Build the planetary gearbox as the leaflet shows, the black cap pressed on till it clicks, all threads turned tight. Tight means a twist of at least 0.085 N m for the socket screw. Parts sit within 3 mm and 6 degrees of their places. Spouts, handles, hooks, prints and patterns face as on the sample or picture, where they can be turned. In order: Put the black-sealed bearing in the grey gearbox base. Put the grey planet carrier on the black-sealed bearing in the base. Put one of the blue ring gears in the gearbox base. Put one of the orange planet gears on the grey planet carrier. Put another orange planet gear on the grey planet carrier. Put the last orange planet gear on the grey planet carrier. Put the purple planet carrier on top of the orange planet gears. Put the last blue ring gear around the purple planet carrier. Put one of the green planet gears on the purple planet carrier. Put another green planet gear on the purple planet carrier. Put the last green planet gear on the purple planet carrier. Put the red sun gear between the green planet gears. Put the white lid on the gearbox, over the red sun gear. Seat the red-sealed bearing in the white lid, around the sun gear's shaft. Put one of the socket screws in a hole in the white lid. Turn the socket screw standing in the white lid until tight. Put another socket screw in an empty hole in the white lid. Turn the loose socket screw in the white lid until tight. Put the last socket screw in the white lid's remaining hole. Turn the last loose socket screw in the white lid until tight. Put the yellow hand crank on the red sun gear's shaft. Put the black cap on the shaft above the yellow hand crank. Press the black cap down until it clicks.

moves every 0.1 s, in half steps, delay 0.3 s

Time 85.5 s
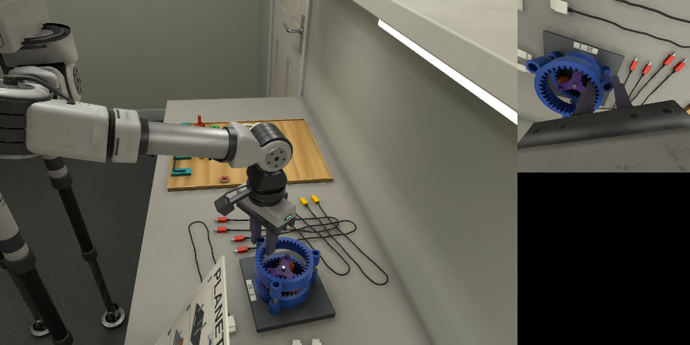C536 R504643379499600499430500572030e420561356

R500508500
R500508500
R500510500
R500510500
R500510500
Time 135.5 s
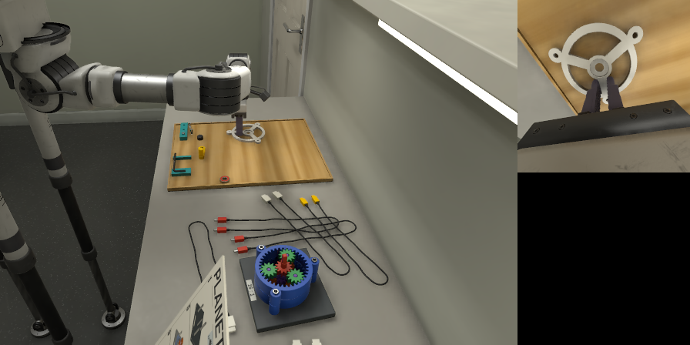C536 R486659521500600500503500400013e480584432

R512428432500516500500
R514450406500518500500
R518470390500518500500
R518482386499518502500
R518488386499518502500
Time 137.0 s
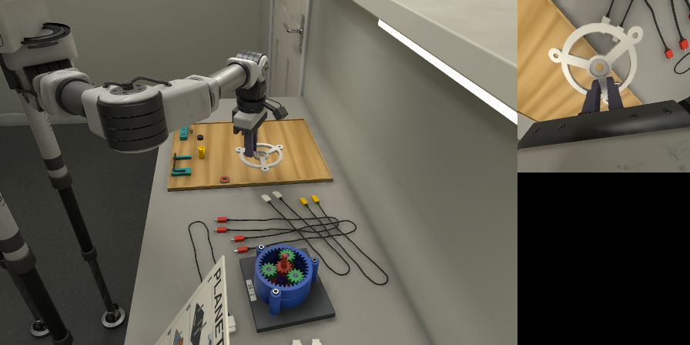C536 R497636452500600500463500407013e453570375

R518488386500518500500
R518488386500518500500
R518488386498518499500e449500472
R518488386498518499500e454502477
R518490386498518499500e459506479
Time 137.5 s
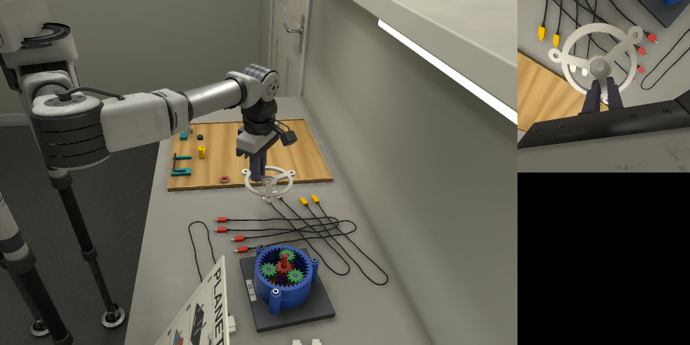C536 R501634422501600500448500414013e436568362

R518490384500518500500e462500483
R518492386500518500500e471500487
R518498390498518499500e478502491
R514508402498516499500e486510493
R510518431498510499500
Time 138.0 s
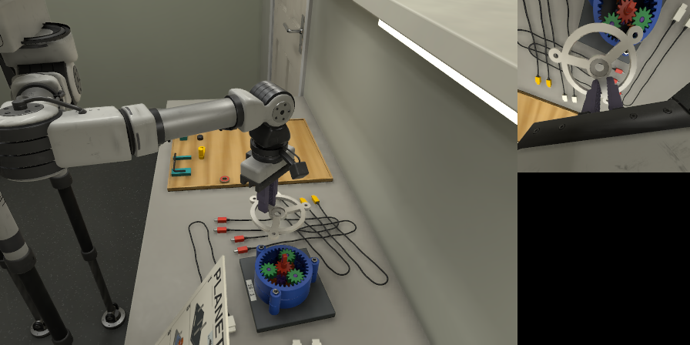C536 R506631393500600500435500424013e424569356

R506524462500506500500
R503516486
hold
hold
R499500502
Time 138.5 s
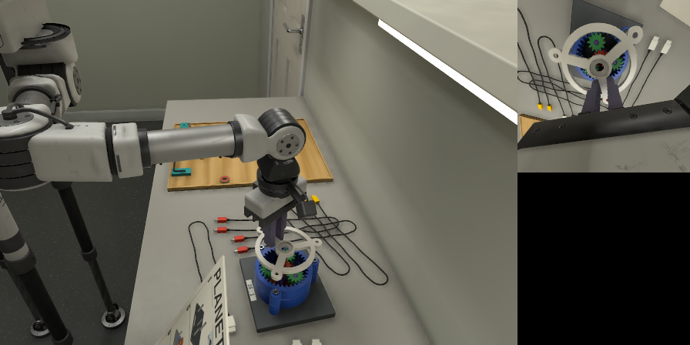C536 R509634374500600500428500431013e421571354

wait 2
R500502500
R500506500
R500510500
R502510501
R502510501
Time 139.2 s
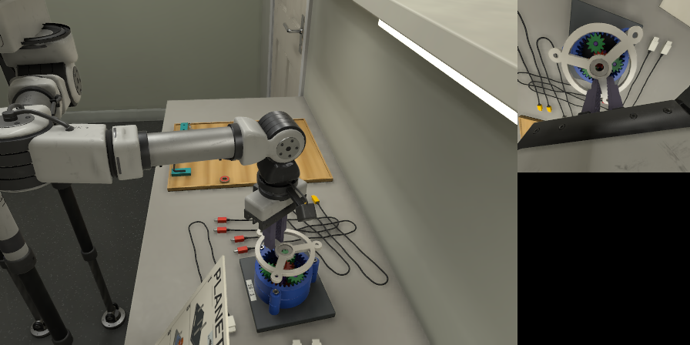C536 R509635374501600499428500431013e421572354

R500510500
R498510499
R500510500
R500510500
R500512500
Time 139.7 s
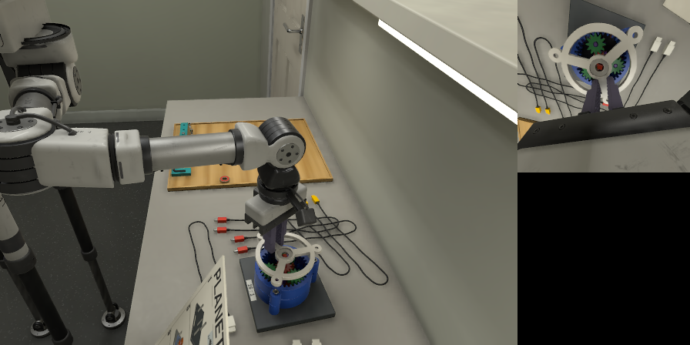C536 R509637374500600499428500431013e421573354

R500510500
R500510500
R500510500
R500510500
R500510500
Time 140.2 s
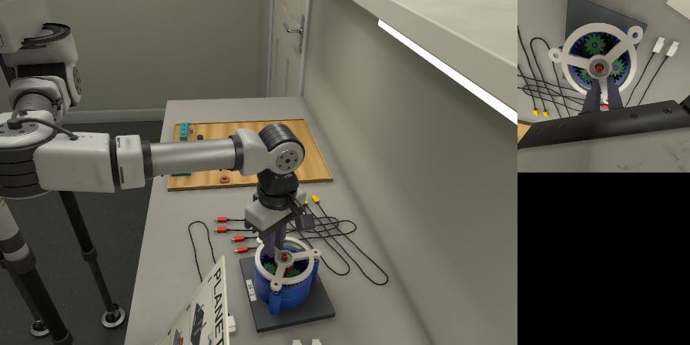C536 R509640374501600499428500431013e421574354

R500510500
R500512500
R500510500
R500508500498500499510
R500504500498500499504
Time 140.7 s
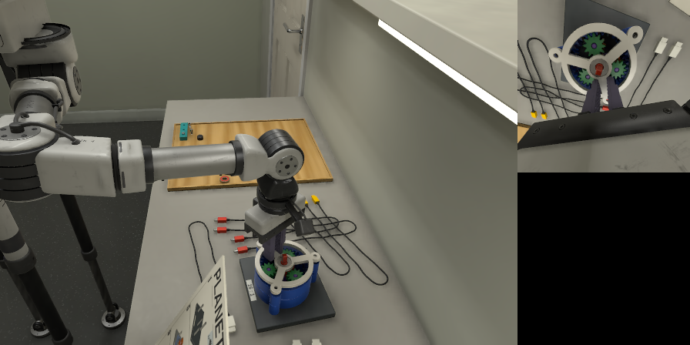C536 R509643374501600499428500431013e421575353

hold
hold
hold
hold
hold
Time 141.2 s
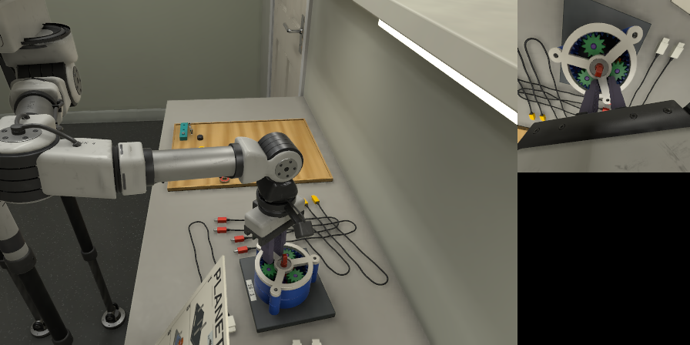C536 R509644374501600499428500431017e421576353

R500492500
R500480500
R500462500
R497450505
R486454536500508500500
R476468571502516501500
R466488593502520501500
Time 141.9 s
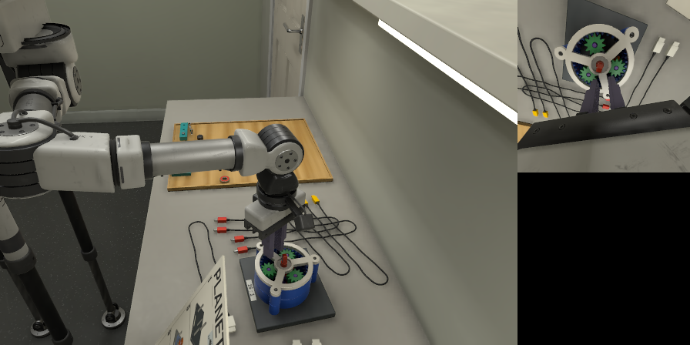C536 R509639374501600499428500431017e421574354

R463504600500520500520
R462514602500522500500
R462516602502522501500e519502507
R464516603502522501500e525508508
R463518604502522501500e530506511
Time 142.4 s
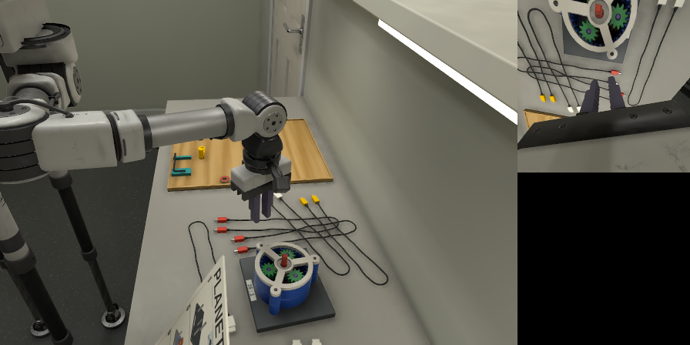C536 R502635394501600499419500442017e420569354

R462518602502522501500
R462518602502522501500
R462516602500522500500
R462516602500524500500
R464518603502524501500
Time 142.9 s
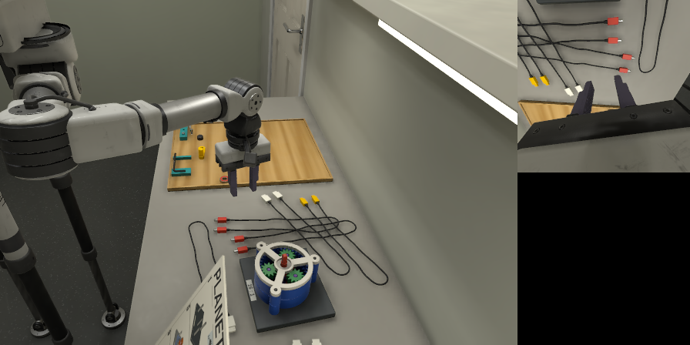C536 R492639420500600499409500459037e427569357

R465522601502522501500
R467532591502520501500
R470540577500518500500
R481538551500514500500
R489532526
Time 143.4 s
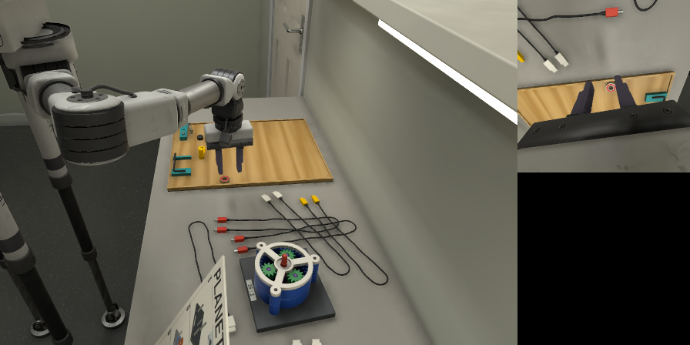C536 R482644446500600499402500478037e441569365

R496518507502504501500
R500506500
hold
hold
R500522500
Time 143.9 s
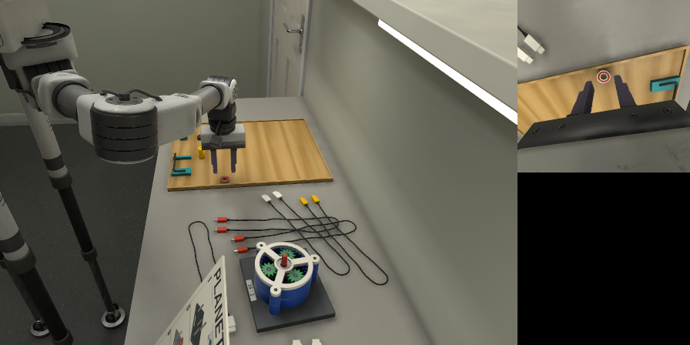C536 R478652455500600500401500487037e450573372

R500540500
R499540502
R500524500
R500512500
hold
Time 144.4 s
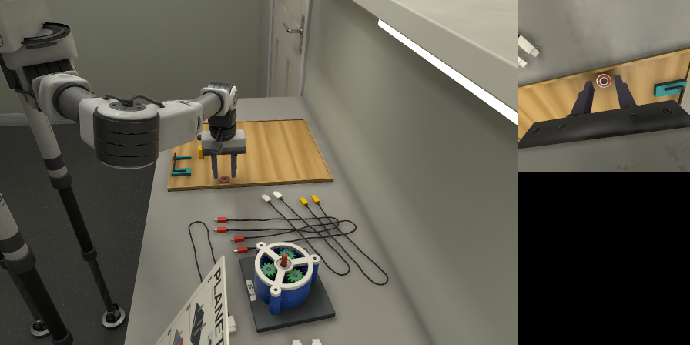C536 R478657455500600500401500487037e451575372

hold
R500500500500500500463
hold
hold
hold
hold
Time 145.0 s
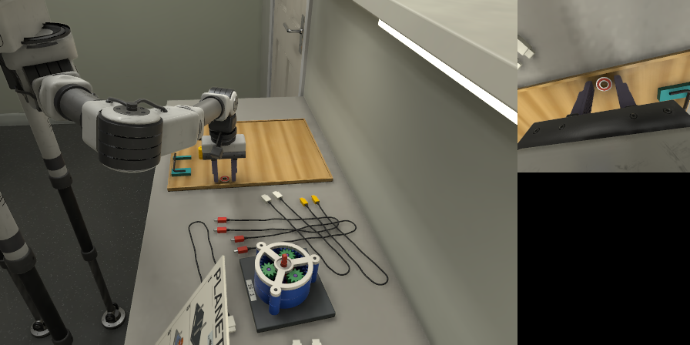C536 R478659455500600500401500487037e451577372

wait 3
R498484499
R499464497e492484494
R507438486e480472483
R513422471500502500500e470462480
R524426443e452462467
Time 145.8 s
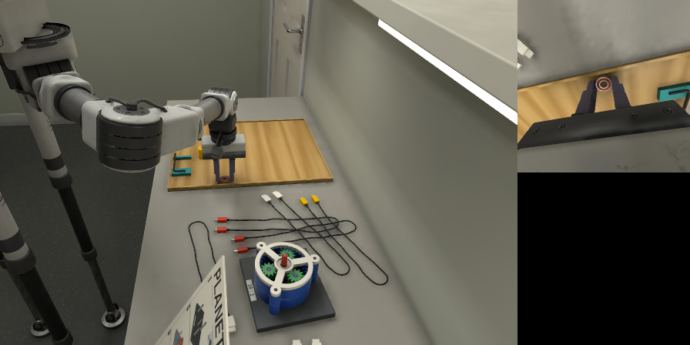C536 R478658455500600500401500487027e451576372

R532444420500502500500
R539464405500502500500
R542476400
R543484398500502500500
R541484397
